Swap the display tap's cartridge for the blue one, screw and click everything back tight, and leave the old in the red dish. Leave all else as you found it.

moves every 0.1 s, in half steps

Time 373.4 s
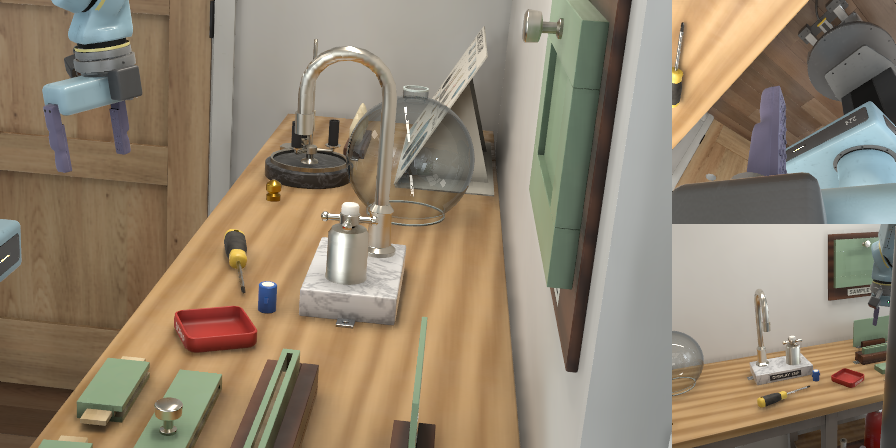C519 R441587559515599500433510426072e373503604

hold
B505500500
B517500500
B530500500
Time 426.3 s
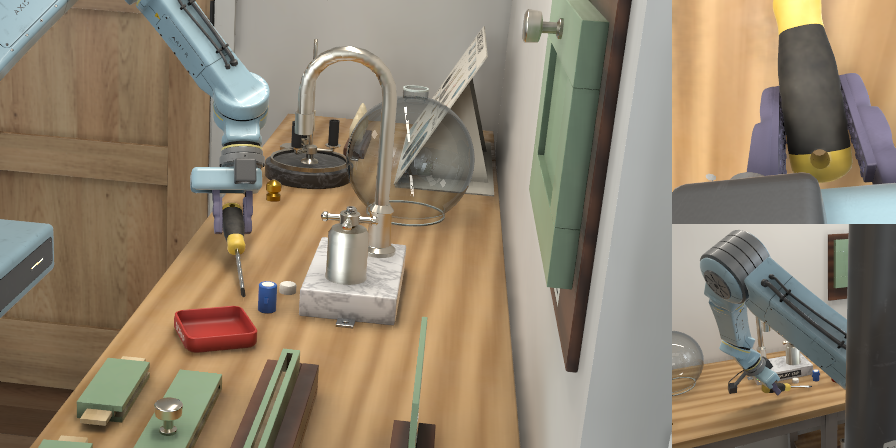C519 R474637634509587452402500481032e410535668

R508554515506508502500
R504538507
R501524504
R499514502504500499514
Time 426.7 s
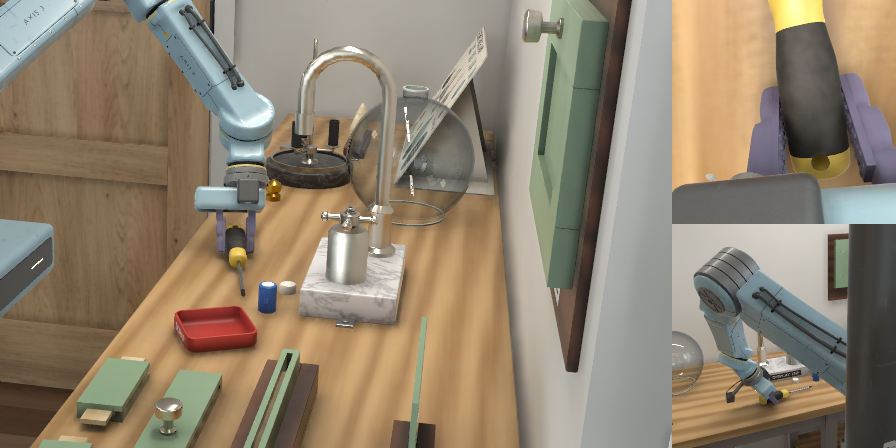C519 R475644636508587452401500484032e414541671

hold
hold
hold
hold
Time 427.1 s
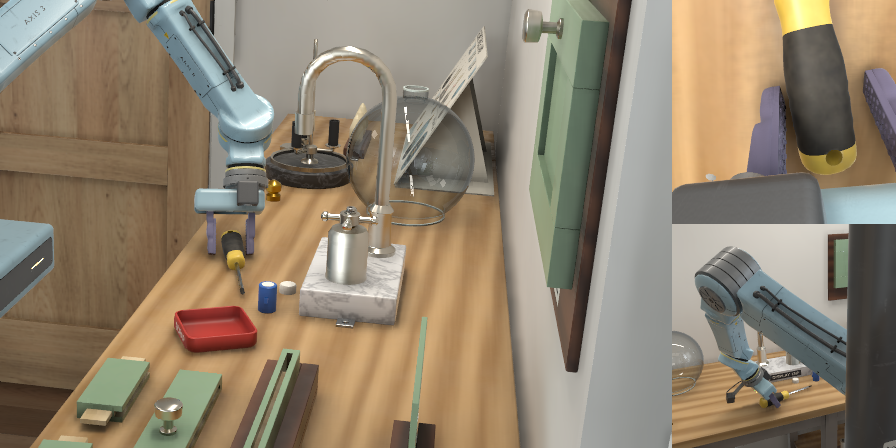C519 R475644636508588453401500484046e414541671

R500500500502500501500
hold
hold
hold
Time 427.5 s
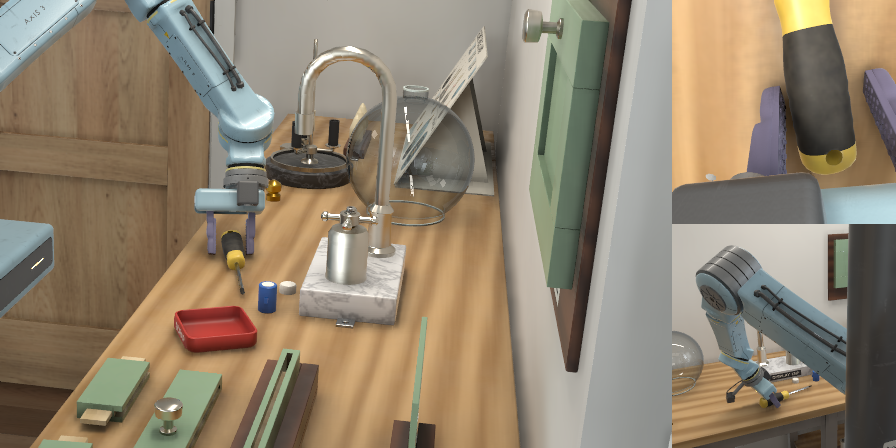C519 R475644636508588454401500484046e415541670

R504464501
R507430498501494502500
R507416477509466511500
R508420454517438520500
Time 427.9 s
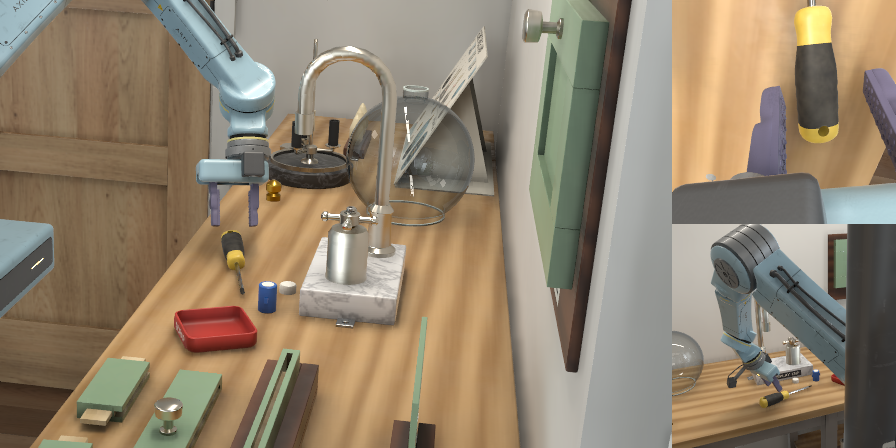C519 R476630633510591459406495467046e411531663

R511434443519426520500
R509452448516424515500
R512460453516428511500
R516464453512432508500
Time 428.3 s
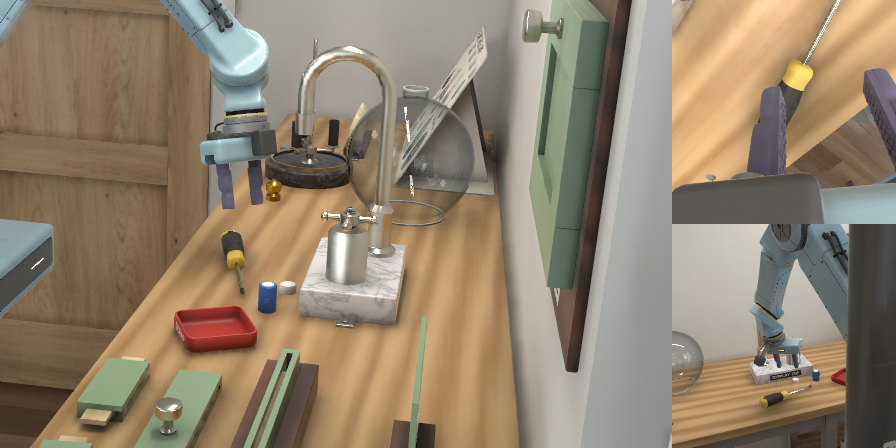C519 R479619621517596479438493422046e409516636

R520470456511434505500
R523472459510436503500
R528472454509438498500
R534478456509438497500
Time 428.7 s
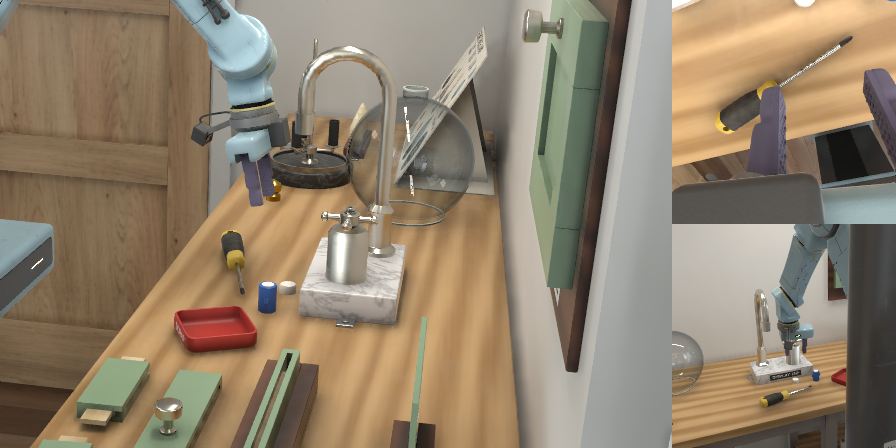C519 R484613611522597495482499402046e409512617

R537480455507438496500
R542480452507436492500
R547482454506434487500
R551482449507432485500
